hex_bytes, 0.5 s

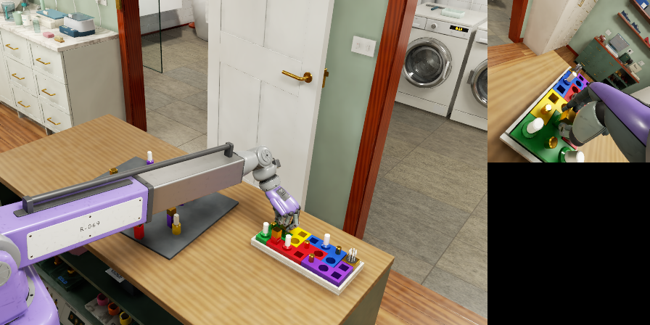R 172 907 1139, -2 100 1, 81 2 -59, 17, tips 15 32 122, 23 64 123, 7 63 123, -8 29 64, -17 30 56. Base. Camera 982, 3 52 86, 100 -5 0

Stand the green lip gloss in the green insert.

8027FD806800800800CAB7F273584180B86681480487E82D7F77FD80A800800800800800800
